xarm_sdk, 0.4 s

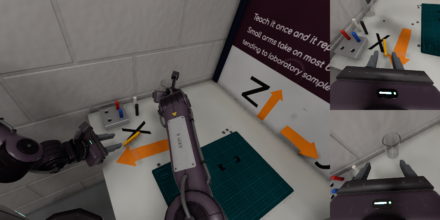R 690 -266 895, 72 34 -60, 36 -93 -10, 85. L 417 -163 860, 75 -36 -56, -52 -85 -14, 38. Camera 149 -392 1378, 68 14 -72, 29 -95 9
right.set_servo_cartesian([690.4, -266.4, 894.7, -170.6, -52.6, 13.7])
right.set_gripper_position(659)
left.set_servo_cartesian([416.9, -163.0, 859.7, -166.1, -55.1, -42.8])
left.set_gripper_position(297)

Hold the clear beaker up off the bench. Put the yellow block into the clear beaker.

right.set_servo_cartesian([743.2, -282.7, 896.1, -178.4, -64.0, 27.6])
left.set_servo_cartesian([423.2, -168.6, 850.1, -178.0, -60.1, -25.9])
